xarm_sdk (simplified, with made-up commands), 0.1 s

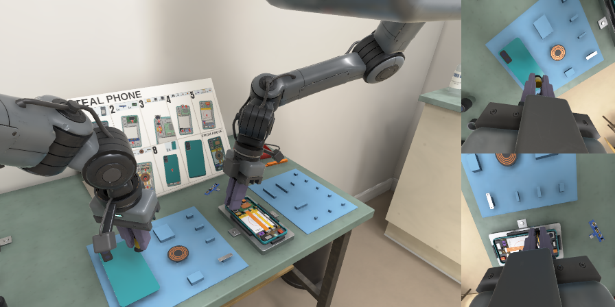R 274 5 55, 0 26 -97, 100 0 0, 10. L 226 256 101, 18 -18 -97, -71 -71 0, 14. Base. Camera -221 378 521, 71 -52 -47, -57 -82 4
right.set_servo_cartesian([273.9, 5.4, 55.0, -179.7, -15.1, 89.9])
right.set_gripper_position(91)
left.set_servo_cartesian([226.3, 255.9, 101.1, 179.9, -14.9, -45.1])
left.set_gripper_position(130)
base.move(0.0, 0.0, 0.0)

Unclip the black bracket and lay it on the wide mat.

right.set_servo_cartesian([277.0, 29.8, 55.0, -179.8, -15.1, 89.9])
right.set_gripper_position(74)
left.set_servo_cartesian([226.5, 256.1, 101.1, 179.9, -14.9, -45.1])
left.set_gripper_position(0)
